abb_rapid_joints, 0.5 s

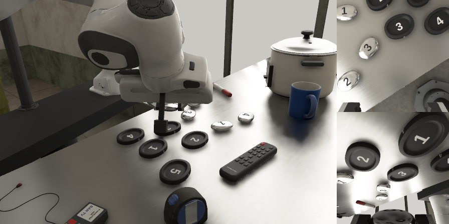R joints 149 -49 -123 87 -7 67 -95, 707 -147 125, -23 49 -84, -91 -41 1, 43. L joints -83 6 114 141 -4 13 -10, 536 56 173, 38 -31 -87, -69 -72 -5, 64. Camera 1041 -657 387, -50 76 -42, 84 53 -4
T_ROB_R: MoveAbsJ [148.9,-49.3,-123.3,87.0,-7.4,67.0,-94.7], vmax, fine, tool0;
T_ROB_R: g_MoveTo 42.8;
T_ROB_L: MoveAbsJ [-82.7,5.6,114.4,140.6,-4.3,12.5,-10.3], vmax, fine, tool0;
T_ROB_L: g_MoveTo 63.9;

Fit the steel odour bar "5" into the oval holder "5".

T_ROB_R: MoveAbsJ [147.1,-50.8,-127.6,86.3,-6.5,60.6,-91.6], vmax, fine, tool0;
T_ROB_R: g_MoveTo 37.2;
T_ROB_L: MoveAbsJ [-96.9,14.9,126.9,142.0,-23.9,22.7,3.3], vmax, fine, tool0;
